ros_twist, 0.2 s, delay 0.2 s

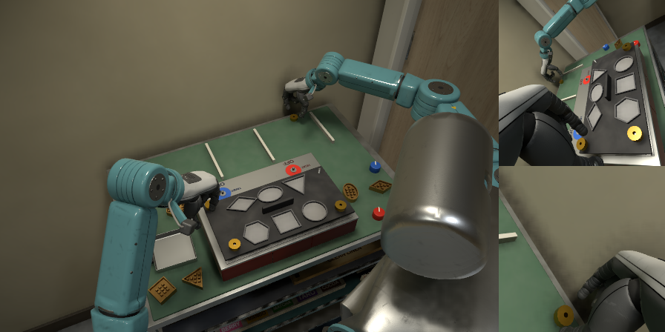R 721 -351 871, 0 0 -100, 100 -1 0, 27, tips 15 18 124, 15 76 126, 6 44 74. L 484 175 1046, 1 -1 -100, -26 97 -1, 19, tips 15 -23 124, 15 -71 126, 6 -43 74. Base. Camera 67 408 1683, 52 -44 -73, -67 -74 -3

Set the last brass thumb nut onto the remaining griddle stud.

right_twist: {linear: {x: 0.000, y: 0.001, z: -0.049}, angular: {x: 0.00, y: 0.00, z: 0.00}}
right_gripper: {position: 0.015}
right_thumb: {thumb_x: 0.001, thumb_y: 0.014, thumb_z: 0.000}
right_index: {index_x: 0.001, index_y: -0.024, index_z: -0.005}
right_middle: {middle_x: 0.000, middle_y: 0.000, middle_z: 0.000}
left_twist: {linear: {x: 0.000, y: 0.000, z: 0.000}, angular: {x: 0.00, y: 0.00, z: 0.00}}
left_gripper: {position: 0.019}
left_thumb: {thumb_x: 0.000, thumb_y: 0.000, thumb_z: 0.000}
left_index: {index_x: 0.000, index_y: 0.000, index_z: 0.000}
left_middle: {middle_x: 0.000, middle_y: 0.000, middle_z: 0.000}
cmd_vel: {linear: {x: 0.000, y: 0.000}, angular: {z: 0.00}}
